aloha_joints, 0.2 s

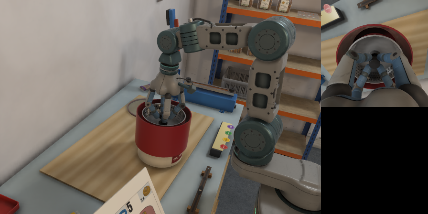R joints 1 11 -1 112 1 68 -37, 532 -71 180, 0 -1 -100, 91 42 0, 26, tips 0 -22 157, 23 0 157, 0 23 157, -23 0 157. Torso joints 555. Base. Camera 272 756 695, 28 -83 -49, -93 -36 9
[0.025, 0.184, -0.012, 1.959, 0.011, 1.189, -0.654, 0.16, 0.000, -0.022, 0.157, 0.023, 0.000, 0.157, 0.000, 0.023, 0.157, -0.023, 0.000, 0.157, 0.555, 0.000, 0.000, 0.000]

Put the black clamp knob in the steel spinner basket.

[-0.045, 0.299, -0.004, 1.949, -0.006, 1.191, -0.178, 0.07, 0.000, -0.015, 0.154, 0.011, -0.001, 0.151, 0.000, 0.012, 0.152, -0.010, -0.001, 0.151, 0.555, 0.000, 0.000, 0.000]
